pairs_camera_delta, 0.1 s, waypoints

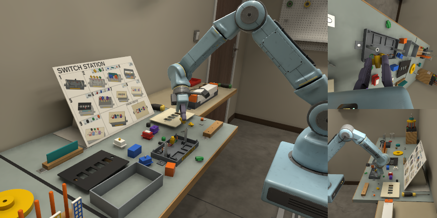R 74 33 906, 6 92 -40, 1 -40 -92, 23. Camera 437, 5 -94 -34

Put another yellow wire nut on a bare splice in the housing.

position x=-12 y=+5 z=-18 rotation rx=+0.0 ry=-19.6 rz=+6.9 grip=-23
